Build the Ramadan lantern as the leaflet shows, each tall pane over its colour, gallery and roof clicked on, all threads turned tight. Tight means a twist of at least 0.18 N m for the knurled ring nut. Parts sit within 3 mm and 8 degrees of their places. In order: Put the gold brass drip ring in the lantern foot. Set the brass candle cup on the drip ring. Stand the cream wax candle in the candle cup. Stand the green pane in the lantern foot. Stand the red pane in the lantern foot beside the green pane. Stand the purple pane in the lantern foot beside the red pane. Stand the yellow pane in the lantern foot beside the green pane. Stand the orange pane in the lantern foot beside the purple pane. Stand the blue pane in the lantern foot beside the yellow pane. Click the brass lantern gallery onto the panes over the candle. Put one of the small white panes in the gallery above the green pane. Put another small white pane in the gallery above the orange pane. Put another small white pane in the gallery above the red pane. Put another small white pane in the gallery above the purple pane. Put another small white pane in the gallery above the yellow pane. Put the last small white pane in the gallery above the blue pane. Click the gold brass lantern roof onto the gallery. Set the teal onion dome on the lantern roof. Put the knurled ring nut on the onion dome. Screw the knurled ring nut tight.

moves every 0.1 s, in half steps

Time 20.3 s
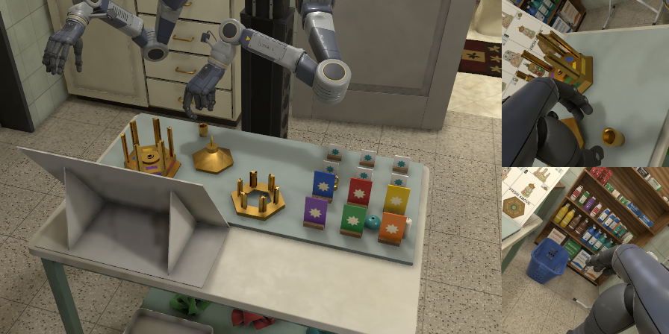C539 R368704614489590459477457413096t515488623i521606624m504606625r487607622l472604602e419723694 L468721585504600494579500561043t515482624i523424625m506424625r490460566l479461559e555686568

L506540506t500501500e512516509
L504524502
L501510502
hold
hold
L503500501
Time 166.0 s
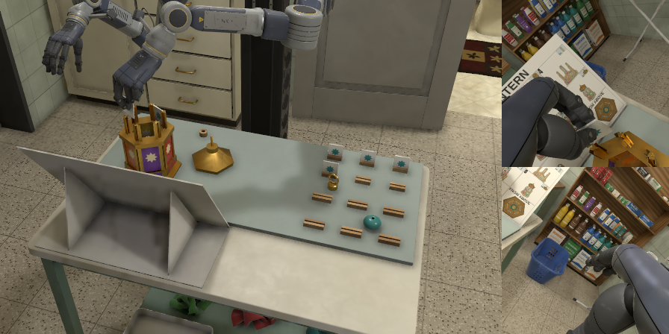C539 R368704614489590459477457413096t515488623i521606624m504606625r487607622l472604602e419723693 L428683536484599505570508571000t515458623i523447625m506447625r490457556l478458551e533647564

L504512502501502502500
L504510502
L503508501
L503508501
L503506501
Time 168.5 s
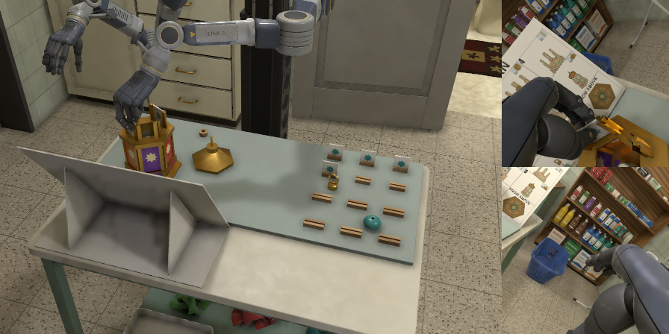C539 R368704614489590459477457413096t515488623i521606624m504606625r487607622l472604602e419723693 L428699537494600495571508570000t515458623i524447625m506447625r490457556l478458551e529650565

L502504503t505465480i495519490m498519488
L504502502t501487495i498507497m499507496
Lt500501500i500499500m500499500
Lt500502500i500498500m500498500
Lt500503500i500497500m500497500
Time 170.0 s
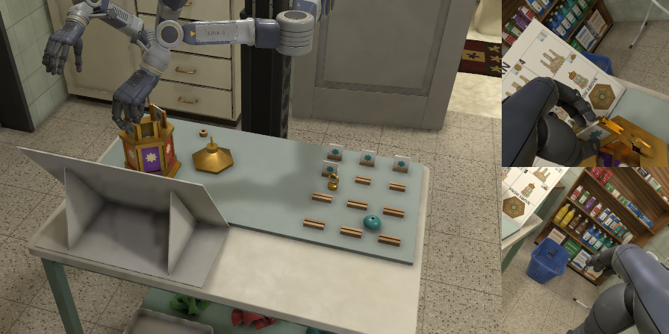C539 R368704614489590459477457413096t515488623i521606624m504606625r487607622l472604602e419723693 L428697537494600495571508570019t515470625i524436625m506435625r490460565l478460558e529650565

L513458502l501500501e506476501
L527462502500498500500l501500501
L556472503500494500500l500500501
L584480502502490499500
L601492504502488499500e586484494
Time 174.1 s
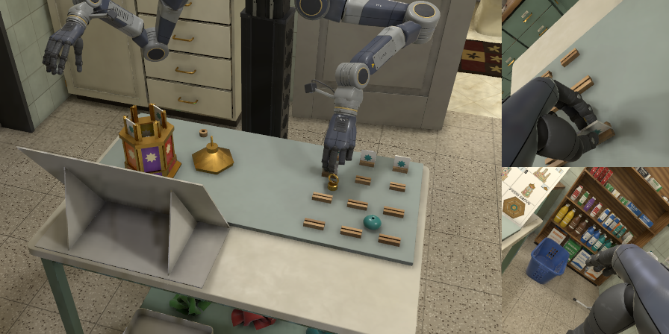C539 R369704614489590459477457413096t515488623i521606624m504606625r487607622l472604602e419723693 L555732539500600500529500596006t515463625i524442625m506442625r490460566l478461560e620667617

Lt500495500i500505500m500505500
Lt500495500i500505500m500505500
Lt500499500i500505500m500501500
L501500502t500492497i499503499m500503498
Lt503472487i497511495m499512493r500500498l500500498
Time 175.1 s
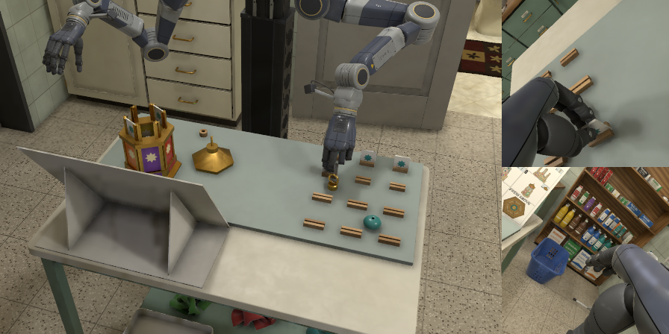C539 R369704614489590459477457413096t515488623i521606624m504606625r487607622l472604602e419723693 L555732538500600500529500596000t515457624i524446625m507446625r490460561l479460556e620667617

Lr500500497l500500498
hold
L499496503r500499497l500500498
L499490503
L499484503i494524486l500499498e501486497
L499474503t508454467r499499498e503476498
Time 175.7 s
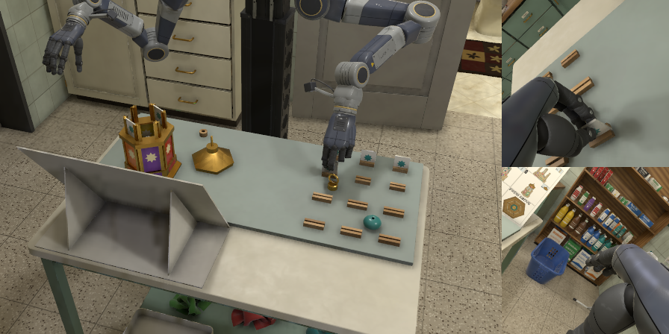C539 R369704614489590459477457413096t515488623i521606624m504606625r487607622l472604602e419723693 L555730539500600500529500596000t515457624i524446625m507446625r491459557l479460553e620666617

L489466502499504498500
L471462502499512498500
L448458504499520498500r500498499l500499499
L428454505497530499500
L413452504496536498500e480472442
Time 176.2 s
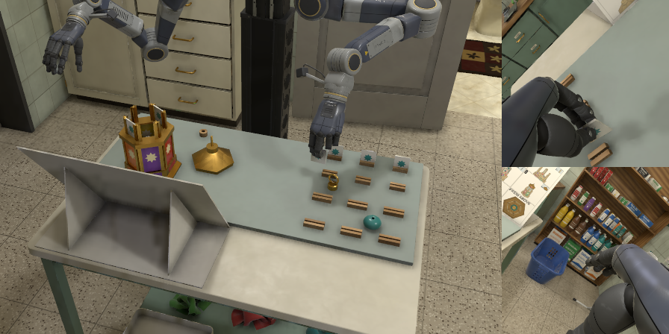C539 R369704614489590459477457413096t515488623i521606624m504606625r487607622l472604602e418723693 L544720539501600499543501590000t515457624i524446625m507446625r490457556l478458551e618660610

L411452503496536498500e470466436
L411454503496536498500
L412456505497536499500
L410458506497536499500
L410460506496538500500e456484440
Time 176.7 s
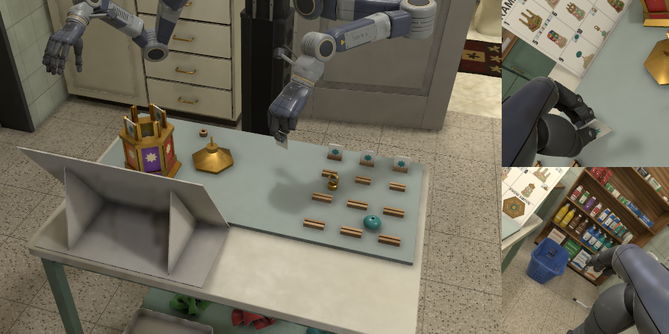C539 R368704614489590459477457413096t515488623i521606624m504606625r487607622l472604602e419723693 L520708540502600495571502570000t515457624i524446625m507446625r490457555l478458551e609653593

L411460503496538500500e453480442
L411460503496536500500
L412460505496536500500
L412462505496536500500
L412464505496536500500e434494449
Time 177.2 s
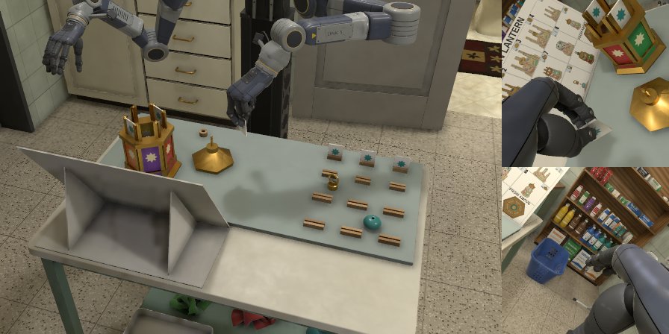C539 R368704614489590459477457413096t515488623i521606624m504606625r487607622l472604602e419723693 L495697541500600490591504541000t515457624i524446625m507446625r490457555l478458551e594650578

L412464505496536500500
L412464505496536500500
L412466505495536503500
L413468504495536503500e420506465
L413468504497536502500e413502469
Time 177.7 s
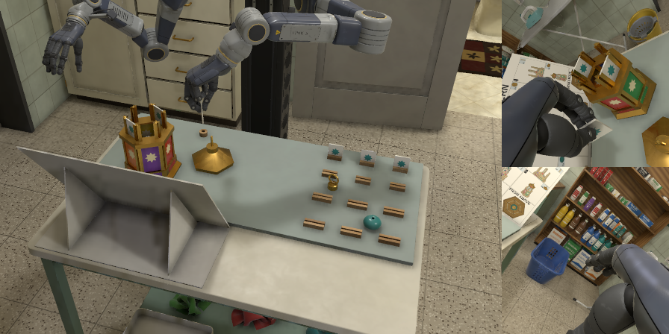C539 R368704614489590459477457413096t515488623i521606624m504606625r487607622l472604602e419723693 L470688542496599487600505507000t515457624i524446625m507446625r490457555l478458551e573650566

L413470504497536502500e410498476
L420476504497534502500
L429478504497530502500
L444486504498524504500
L463496504498516504500t509455468
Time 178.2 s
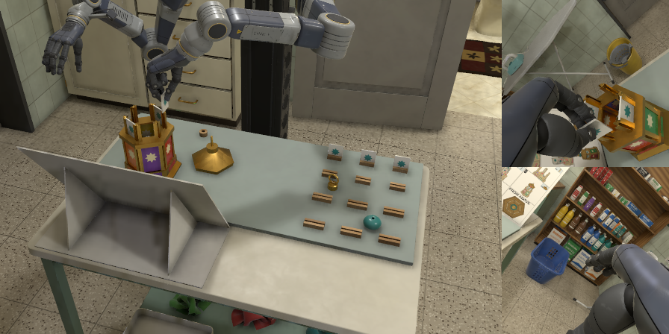C539 R368704614489590459477457413096t515488623i521606624m504606625r487607622l472604602e419723693 L448682543490599487597507477000t515457624i524446625m507446625r490457555l478458551e550651562

L482506502497508502500
L496508500498504501500
L500504500
L501500502
hold
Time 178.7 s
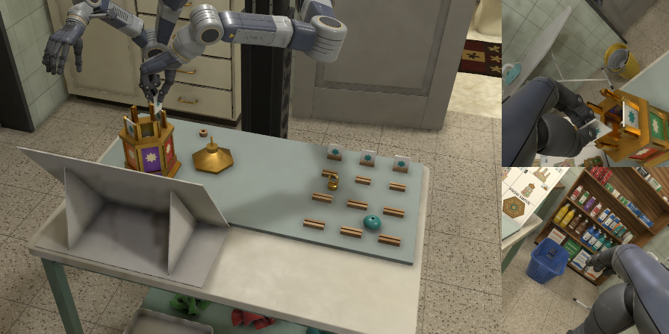C539 R368704614489590459477457413096t515488623i521606624m504606625r487607622l472604602e419723693 L445683543489598487596507473000t515457624i524446625m507446625r490457555l478458551e547653562

hold
hold
hold
L506498501
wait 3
L504504502
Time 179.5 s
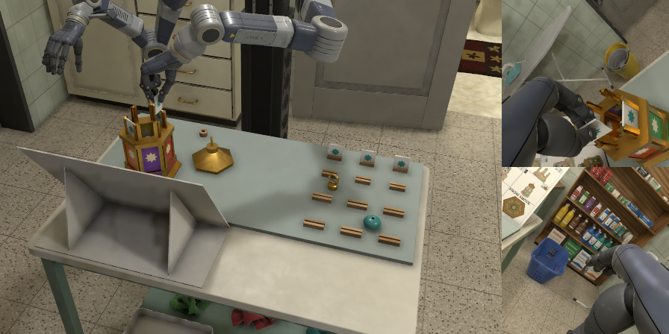C539 R368704614489590459477457413096t515488623i521606624m504606625r487607622l472604602e419723693 L446683543489598486596507473000t515457624i524446625m507446625r490457555l478458551e547653562

L507508503
L507510503
L504508502
L503508501
L503508501
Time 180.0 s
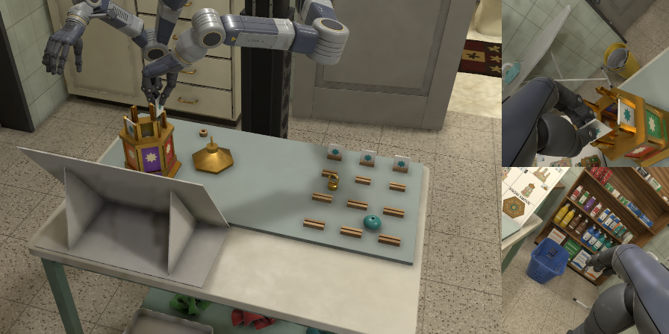C539 R368704614489590459477457413096t515488623i521606624m504606625r487607622l472604602e419723693 L446686543489598487596507473000t515457624i524446625m507446625r490457555l478458551e548654562

L503506501
L504506502e503496501
L503504505
L504502507502500499500
L502504503508500498500
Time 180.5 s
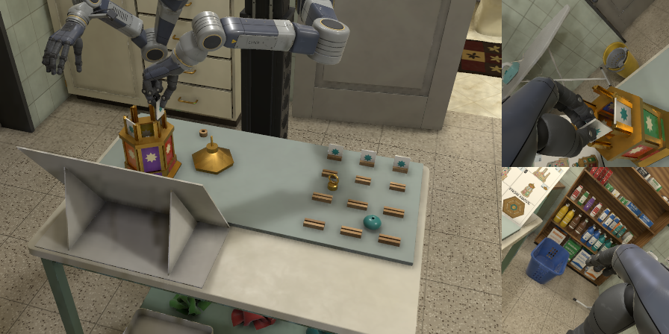C539 R368704614489590459477457413096t515488623i521606624m504606625r487607622l472604602e418723694 L446688544489599487596507473000t515457624i524446625m507446625r490457555l478458551e549654562

L501508497512500497500
L500510496517500497500
L500510496517500497500
L502506499510500496500i494525486m497525484
hold
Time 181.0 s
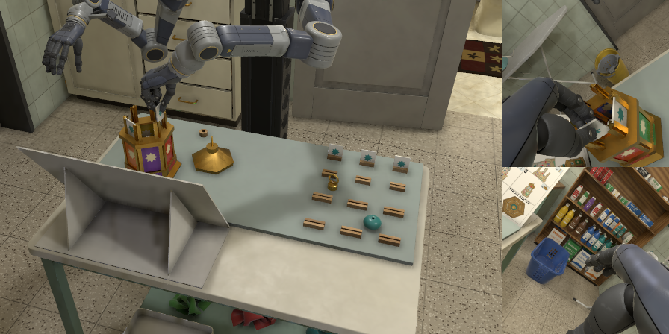C539 R368704614489590459477457413096t515488623i521606624m504606625r487607622l472604602e418723693 L446690543493600499596507474000t515457624i524446625m507446625r490457555l478458551e544656562

L504498502500500500500
hold
L503500501
L502508499503500501500
L502518499504500500500
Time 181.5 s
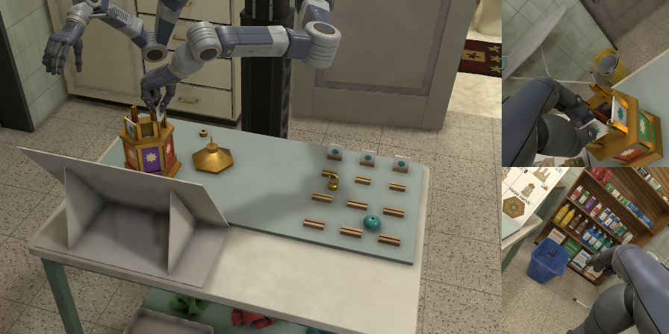C539 R368704614489590459477457413096t515488623i521606624m504606625r487607622l472604602e418723694 L446691542493600500596507474000t515457624i523446625m507446625r490457555l478458551e544657562

L502524499
L503524501502500499500
L503522501
L503518501
L503512501
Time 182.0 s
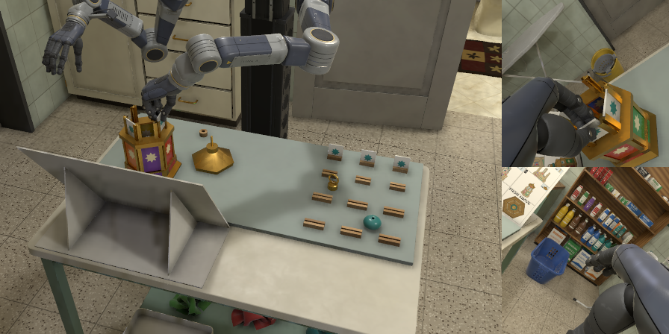C539 R368704614489590459477457413096t515488623i521606624m504606625r487607622l472604602e418723694 L446697542493600502596507474000t515457624i523446625m507446625r490457555l478458551e543661562

L504510502
L504508502
L503504501t506464479i496520490m498519488
L503502501t502487495i499507497m499507496e497492499
Lt500501500i500499500m500499500e500492500
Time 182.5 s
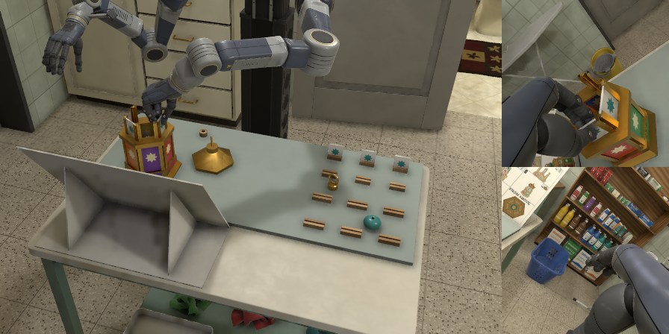C539 R368704614489590459477457413096t515488623i521606624m504606625r487607622l472604602e418723693 L446699542493600502596507474000t515458624i523446625m506446625r490457555l478458551e544661562

Lt500502500i500498500m500498500
Lt500503500i500497500m500497500
Lt500503500i500496500m500496500
Lt500511500i500490500m500491500r500502504l500502504
Lt500509500i500493500m500493500l500501503
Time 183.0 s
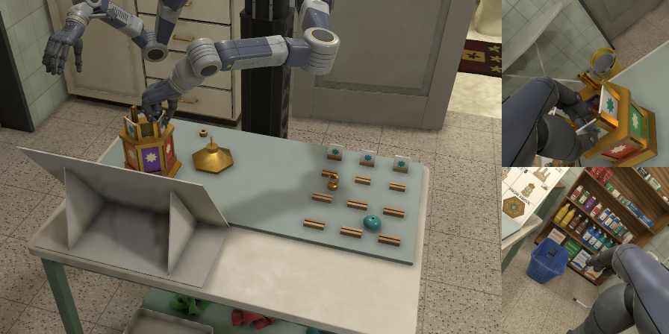C539 R368704614489590459477457413096t515488623i521606624m504606625r487607622l472604602e419723693 L446699542493600502596507474009t515464624i523439625m506440625r490457556l478459552e544661562

Li500497500m500496500r500502507l501502505
Lr500501504l501500503
L501494502r500500504l500500503
L501486502r500500502l500500502
L504472502i500499500r500500502
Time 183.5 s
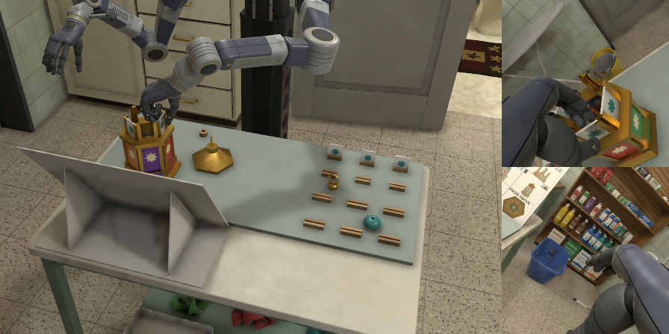C539 R368704614489590459477457413096t515488623i521606624m504606625r487607622l472604602e419723693 L446698542493600502596507474019t515470624i523436625m506436625r490459564l478460557e544660562

L504458502t500499500i501500500m500501500r500501502l501501502
L515458505500496500500t500496499i500502499m500502499
L530466507500490500500t500499500i500501500m500501500
L556478508500480500500t500496499i500502499m500502499
L580490512499470498500t501491497i499504499m500504498r500500498l500500498e597486508
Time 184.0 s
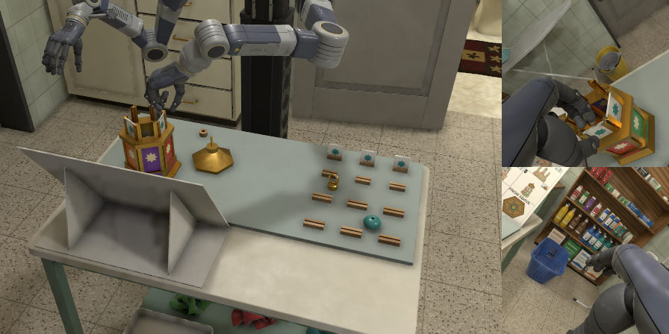C539 R368704614489590459477457413096t515488623i521606624m504606625r487607622l472604602e419723693 L452689543493600501598507482016t515468624i524437625m506437625r490460566l479461559e551656562

L594504515499466498500t500502501i500499501m500499501r500500501l500500501e612486518
Re500496500 L599512519502464499500r500500501l500500501e610490526
L599514519502462499500
L599518516501462497500
L599522516501464497500e594490550
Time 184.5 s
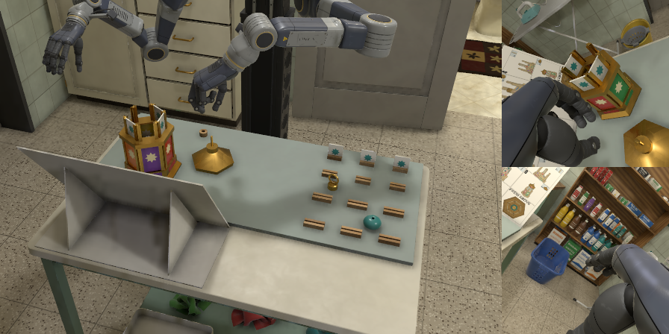C539 R368704614489590459477457413096t515488623i521606624m504606625r487607622l472604602e419723694 L479692547495600498598505517018t515470625i523437626m506437626r490460566l479461560e581653570

L598522517502464499500e586488555
L598524517502462499500e580492561
L599526516501462497500e577494568
L599526516501464497500e571496574
L598526517502464499500e565498580
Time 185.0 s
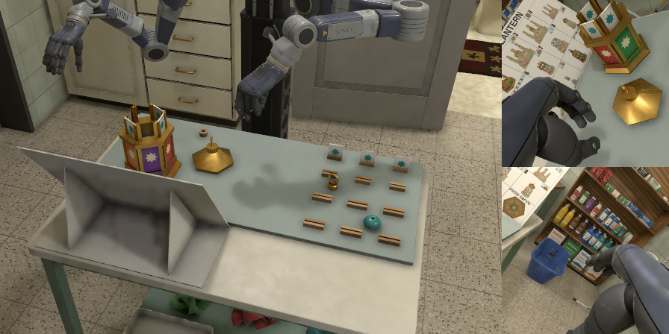C539 R368704614489590459477457413096t515488623i521606624m504606625r487607622l472604602e419723693 L506699550497600498586504550018t515470625i523437626m506436626r490460566l479461560e605651588

L598528517503462498500e558498582
L598530517502462496500e552502585
L597530516501464497500e545510588
L597532516502464499500e538508592
L599534516502462499500
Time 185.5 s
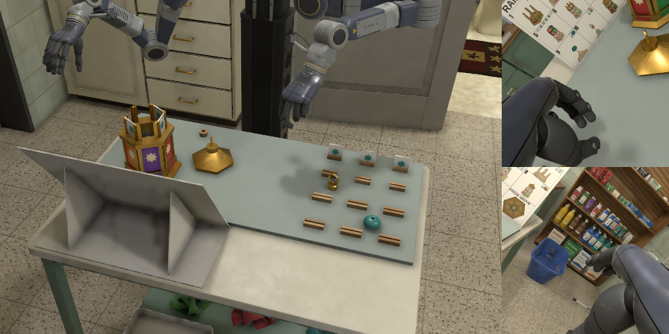C539 R369704614489590459477457413096t515488623i521606624m504606625r487607622l472604602e419723693 L532708554498600498563502577018t515470625i524437626m506436626r490460566l479461560e619653612

L598536517501462497500
L594536515502464499500
L589538515503466498500e509514579
L574536513503472498500e502492557
L556532510502480499500e497440530
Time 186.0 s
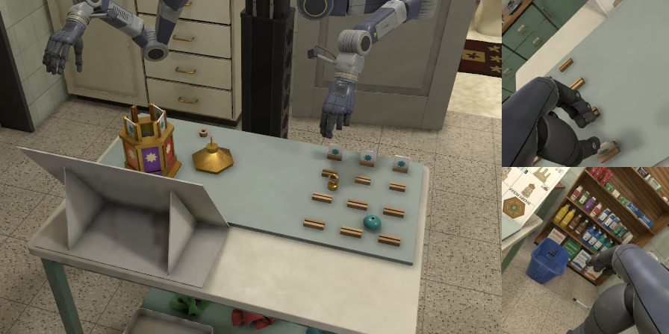C539 R369704614489590459477457413096t515488623i521606624m504606625r487607622l472604602e418723694 L557718557499600500535500594018t515470625i524437626m506436626r490460566l479461560e623656635

L535526507499488498500e496438509
L517520504499494498500e497478499
L504512502
hold
hold
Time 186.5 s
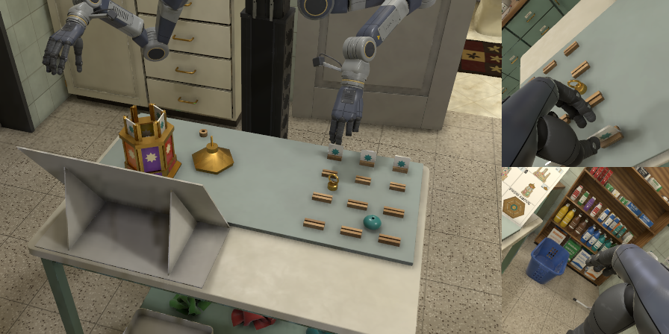C539 R369704614489590459477457413096t515488623i521606624m504606625r487607622l472604602e419723693 L562723558500600500530500596018t515470625i524437626m506436626r490460566l479461560e623649637

hold
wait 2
L498500501
hold
hold
L499510503
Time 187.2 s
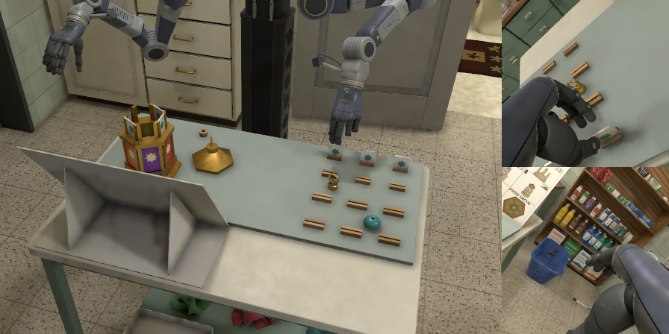C539 R369704614489590459477457413096t515488623i521606624m504606625r487607622l472604602e419723693 L561723558500600500530500595018t515470625i524437626m506436626r490460566l479461560e623649636

L498522501
L500532500e500516488
L501534502t500494500i500505500m500505500e499500484
L499524503i500506500m500506500e501502490
L499514503t500494500i500506500m500506500e499510494
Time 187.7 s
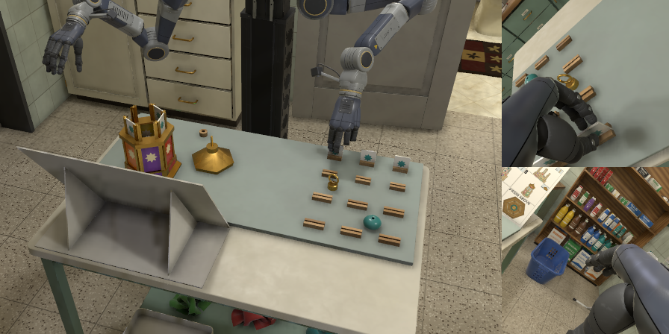C539 R369704614489590459477457413096t515488623i521606624m504606625r487607622l472604602e419722693 L561731558500600500530500596008t515465625i524441626m506441626r490460566l479461560e623652633

L501508502500498500500t500494500i500507500m500506500e499504494
L501502502t500495500i500506500m500506500e500488493
Lt500495499i500506499m500506499
Lt501490496i499506497m500505497r500500499l500500499
Lt504471486i496514493m499513492r500500498l500500498
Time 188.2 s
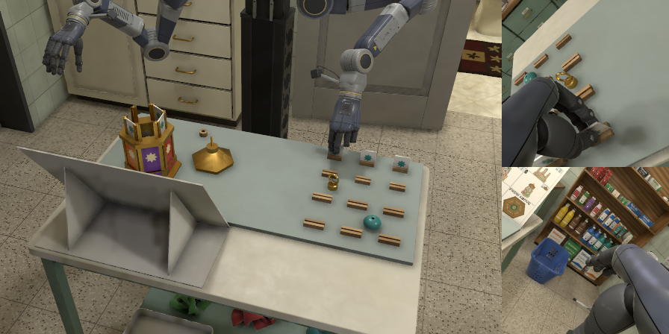C539 R369704614489590459477457413096t515488623i521606624m504606625r487607622l472604602e419722693 L561732558500600500529500596000t515461624i524447625m507447625r490460566l479461559e623652632

Lt507456471i494522488m498520486r500500497l501500497
Lt508453467i494525486m496523484r500500497
L499492503r500500497l501499497
L499486503r500500497
L499474503r500500497l500500498
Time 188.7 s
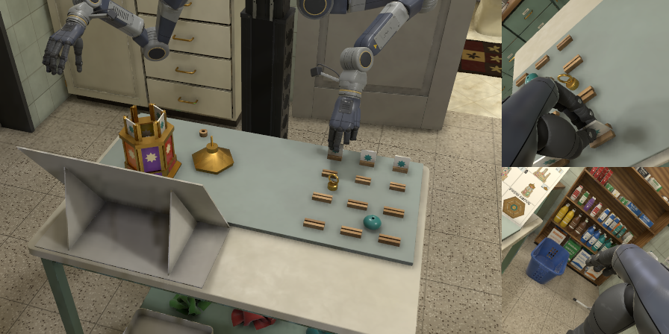C539 R369704614489590459477457413096t515488623i521606624m504606625r487607622l472604602e419722693 L561730558500600500529500596000t515458623i523447625m507447625r490460561l479460555e623651632

L497462502t508455468i494526486r500500497l500500498
L477446498500498500500
L453434492499494503500r500499497l500499498e489468462
L431434486499490503500e490476438
L415440484499488503500e482488410
